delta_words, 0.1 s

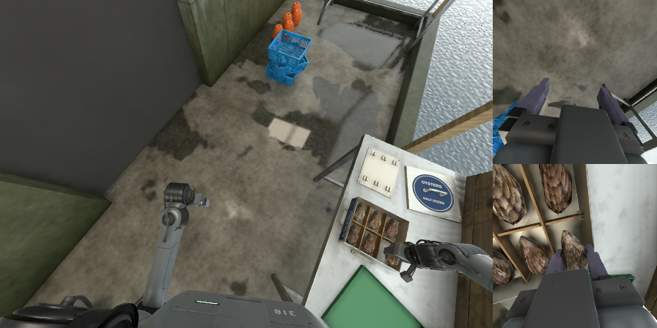R 639 807 -104, 18 98 -10, 85 -21 -49, 43. L -230 760 112, 0 100 0, 100 0 -10, 94. Base. Camera 869, 0 93 37, 100 0 0

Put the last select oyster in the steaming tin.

R down 20 near 1 tipaway 0 close 8 L right 0 B500500500
